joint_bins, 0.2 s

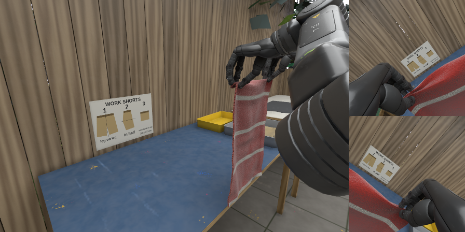R joints 120 30 -59 96 55 -98 53, 554 -131 452, 46 1 -89, 89 0 46, 1, tips 15 35 125, 25 49 125, 3 52 126, -13 47 122, -27 49 109. L joints 129 31 -73 95 62 -91 59, 554 107 452, 46 0 -89, -89 1 -46, 4, tips 15 -29 124, 22 -49 125, 3 -48 126, -13 -47 122, -28 -49 109. Torso joints 197. Base. Camera 296 599 491, 71 -65 -26, -68 -73 -3

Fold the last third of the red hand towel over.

128 127 128 127 128 128 128 0 128 128 128 128 128 128 128 128 128 128 128 128 128 128 128 128 129 128 128 128 128 128 1 128 128 128 128 128 128 128 128 128 128 128 128 128 128 128 128 115 119 128
